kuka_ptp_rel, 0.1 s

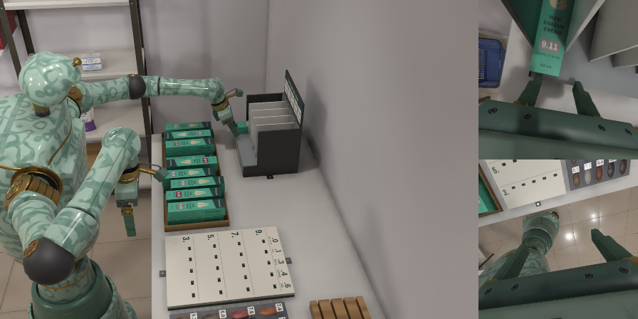R joints 137 69 -94 133 -105 132 -161, 300 -280 307, 0 0 -100, 0 -100 0, 110. L joints 72 51 -64 63 90 -76 33, 643 448 58, 42 1 -91, 1 -100 0, 54. Torso joints 332. Base. Camera 438 -1199 1140, 11 80 -60, 99 -13 1

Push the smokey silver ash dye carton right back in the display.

R: PTP_REL {A1 0.10, A2 0.03, A3 0.15, A4 0.21, A5 0.15, A6 0.05, A7 0.19}
L: PTP_REL {A1 -1.11, A2 3.08, A3 0.21, A4 5.28, A5 -0.65, A6 0.84, A7 2.51}
